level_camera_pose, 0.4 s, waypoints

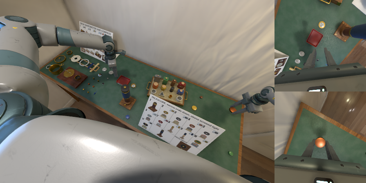R 730 748 265, 0 100 1, -19 1 -98, 45. L -169 634 526, 0 100 0, 18 0 -98, 35. Base. Camera 813, 0 87 49, 100 0 0
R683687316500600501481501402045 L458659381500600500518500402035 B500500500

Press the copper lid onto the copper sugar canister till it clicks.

R644675332500600500481500402035 L458659382500600500518500402035
